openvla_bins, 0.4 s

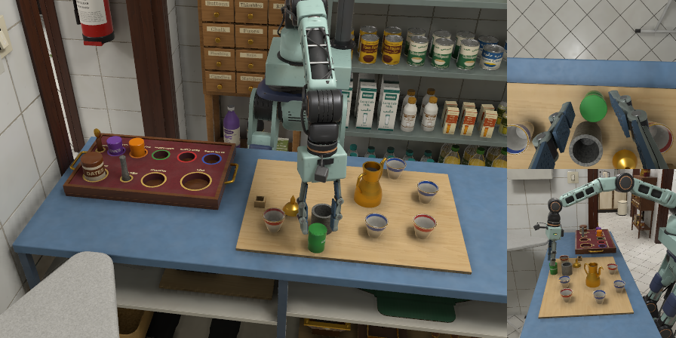R 149 121 1226, 2 89 46, -99 9 -12, 56. Base. Camera 904, 0 -82 -58

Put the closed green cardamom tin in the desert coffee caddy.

127 134 136 128 128 128 104 128 128 128
